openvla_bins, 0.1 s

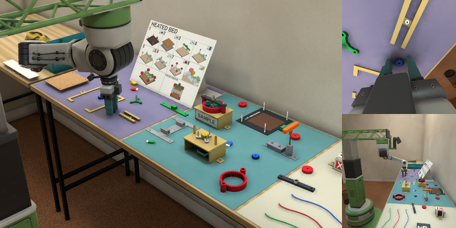R -246 -19 1998, 3 88 47, -26 47 -85, 41. Base. Camera 934, -3 -88 -47

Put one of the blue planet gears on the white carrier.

128 128 128 128 128 128 11 128 128 128
